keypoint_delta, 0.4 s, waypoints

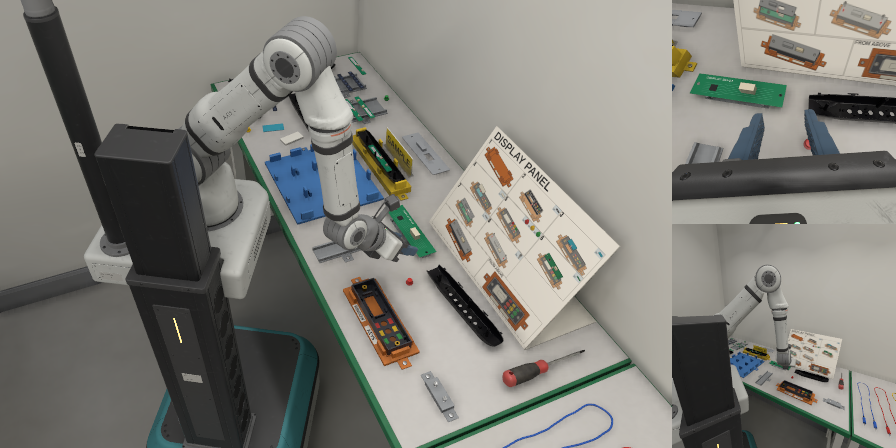R 155 1025 967, 61 66 43, 60 -3 -80, 45. Base. Camera 1127, 0 70 71, 100 0 0

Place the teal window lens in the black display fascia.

R514497648426497546505495534 B500500500
